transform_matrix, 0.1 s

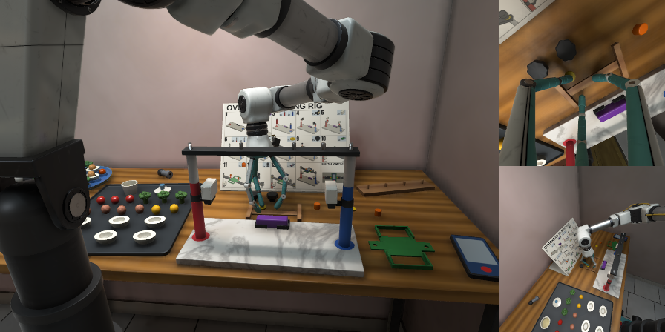R 464 -276 821, -18 -9 -98, -86 -47 20, 46, tips 0 -28 199, 26 15 200, -26 15 199. Base. Camera -346 -366 1253, 92 15 -35, 14 -99 -5
matrix: 0.475 -0.861 -0.181 0.464 -0.880 -0.466 -0.095 -0.276 -0.003 0.204 -0.979 0.821; gripper: 0.046; thumb: 0.000 -0.028 0.199; index: 0.026 0.015 0.200; middle: -0.026 0.015 0.199
base: 0.000 0.000 0.000

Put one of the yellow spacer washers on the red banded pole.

matrix: 0.475 -0.861 -0.184 0.465 -0.880 -0.465 -0.096 -0.286 -0.003 0.207 -0.978 0.820; gripper: 0.049; thumb: 0.000 -0.032 0.200; index: 0.027 0.015 0.200; middle: -0.026 0.016 0.200
